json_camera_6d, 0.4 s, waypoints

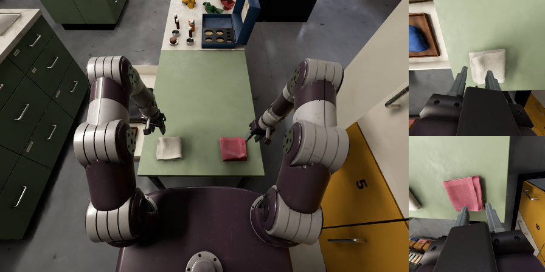R 228 11 880, -24 49 84, 97 9 22, 40. L -226 -29 896, 0 49 87, 97 21 -12, 44. Base. Head 0 60. Camera 1017, 0 -50 -87
{"right": {"position": [0.228, 0.011, 0.880], "rotation": [-0.032, -0.870, 0.493, 0.970, 0.091, 0.224], "gripper": 0.040}, "left": {"position": [-0.226, -0.029, 0.896], "rotation": [0.242, -0.847, 0.474, 0.970, 0.210, -0.120], "gripper": 0.044}, "base": [0.000, 0.000, 0.000], "head": [0.000, 1.049]}

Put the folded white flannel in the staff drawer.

{"right": {"position": [0.174, 0.023, 0.895], "rotation": [-0.048, -0.867, 0.496, 0.996, -0.002, 0.093], "gripper": 0.043}, "left": {"position": [-0.186, -0.004, 0.907], "rotation": [0.081, -0.868, 0.490, 0.995, 0.098, 0.009], "gripper": 0.044}, "base": [0.000, 0.000, 0.000], "head": [0.000, 1.049]}
